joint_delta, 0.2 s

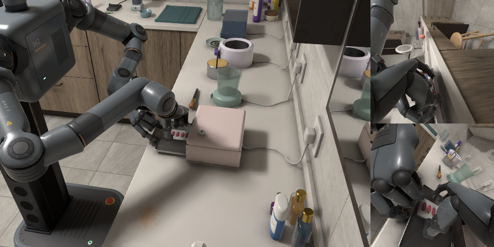R joints 43 51 -47 113 76 -62 -22, 533 -51 866, 6 0 -100, 19 98 1, 33, tips 17 12 112, 27 80 115, 6 45 63, -13 42 57. L joints 41 48 -81 125 -17 -46 19, 474 -54 866, 79 -2 -61, -7 99 -12, 27, tips 16 -16 123, 26 -75 125, 6 -45 63, -14 -43 56. Torso joints 606. Camera 733 -877 1524, -16 79 -59, 98 19 -1

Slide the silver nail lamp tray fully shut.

R509507511510511487509509t500493510i500506509m500498507r500499505 L500499500498500499500485t507469492i497530490m500500500r500500500
